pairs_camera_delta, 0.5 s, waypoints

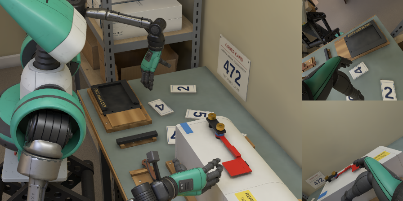R 125 172 1388, 20 -28 94, 98 1 -20, 96, tips 15 -12 123, 21 106 124, 4 106 125, -13 107 122, -28 104 102. L 26 -101 1987, 44 55 71, 73 -68 8, 96, tips 15 12 123, 21 -106 124, 4 -103 125, -13 -106 122, -28 -104 102. Base. Camera 1157, -1 -84 -55

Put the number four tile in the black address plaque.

R: position x=+0 y=+1 z=+0 rotation rx=+0.0 ry=+0.0 rz=-0.1 | L: position x=+1 y=+0 z=-1 rotation rx=+0.6 ry=+0.0 rz=-0.3 grip=-24 index index_x=-6 index_y=+0 index_z=+0 middle middle_x=+2 middle_y=+59 middle_z=-50 ring ring_x=+2 ring_y=+66 ring_z=-51 little little_x=+6 little_y=+65 little_z=-41 | base forward=+0 left=+0 turn_left=+0.0
